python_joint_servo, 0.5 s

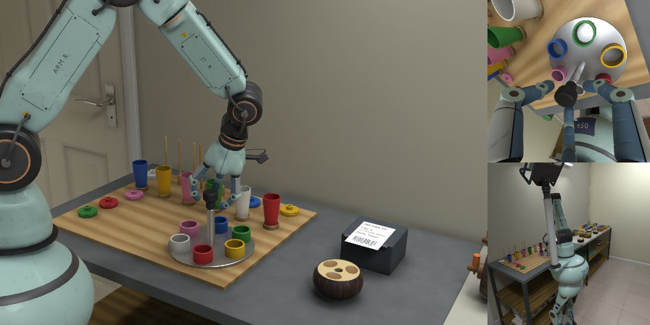R joints 37 27 112 27 53 99, 373 -183 146, 4 38 -93, -91 -38 -19, 51, tips 0 -34 147, 29 17 146, -29 17 147. Torso joints 317. Base. Camera -617 -914 683, 79 51 -35, 55 -84 1
arm.servo_j([0.649, 0.470, 1.950, 0.475, 0.931, 1.726])
arm.gripper.move(0.051)
arm.move_thumb(0.000, -0.034, 0.147)
arm.move_index(0.029, 0.017, 0.146)
arm.move_middle(-0.029, 0.017, 0.147)
torso.move(0.317)
base.move(0.000, 0.000, 0.000)

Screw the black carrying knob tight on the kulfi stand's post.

arm.servo_j([0.470, 0.341, 2.085, 0.126, 0.656, 2.151])
arm.move_index(0.029, 0.017, 0.147)
